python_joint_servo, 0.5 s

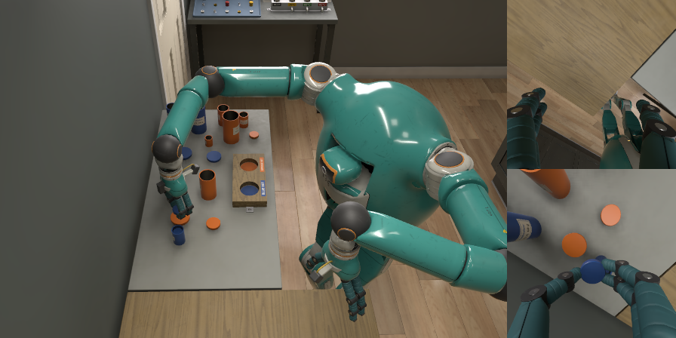R joints 91 58 -72 81 94 -90 -53, 545 -236 111, -2 -1 -100, -10 100 0, 25, tips 0 -21 144, 12 22 146, -12 20 146. L joints 94 77 -61 111 -74 100 -33, 420 255 228, 0 0 -100, 0 -100 0, 126, tips 0 75 145, 12 -74 147, -12 -74 147. Torso joints 472. Base. Camera 877 561 1119, -42 -56 -71, -81 59 1
right.servo_j([1.582, 1.009, -1.257, 1.411, 1.635, -1.565, -0.926])
right.gripper.move(0.025)
right.move_thumb(0.000, -0.021, 0.144)
right.move_index(0.012, 0.022, 0.146)
right.move_middle(-0.012, 0.020, 0.146)
left.servo_j([1.646, 1.352, -1.058, 1.931, -1.295, 1.741, -0.577])
left.gripper.move(0.126)
left.move_thumb(0.000, 0.075, 0.145)
left.move_index(0.012, -0.074, 0.147)
left.move_middle(-0.012, -0.074, 0.147)
torso.move(0.472)
base.move(0.000, 0.000, 0.000)

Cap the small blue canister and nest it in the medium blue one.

right.servo_j([1.582, 0.873, -1.272, 1.227, 1.593, -1.537, -0.982])
right.gripper.move(0.011)
right.move_thumb(0.000, 0.012, 0.127)
right.move_index(0.012, -0.005, 0.135)
right.move_middle(-0.012, -0.007, 0.134)
left.servo_j([1.645, 1.352, -1.057, 1.931, -1.295, 1.740, -0.578])
